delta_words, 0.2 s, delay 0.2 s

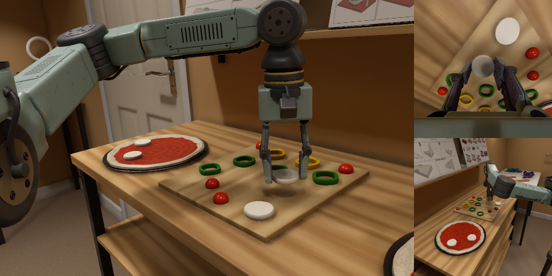R 119 236 552, 0 100 0, -99 0 14, 47. Base. Camera 300, -2 29 96, 100 8 0

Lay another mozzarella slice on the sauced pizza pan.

R left 13 up 3 away 22 close 2 B500500500
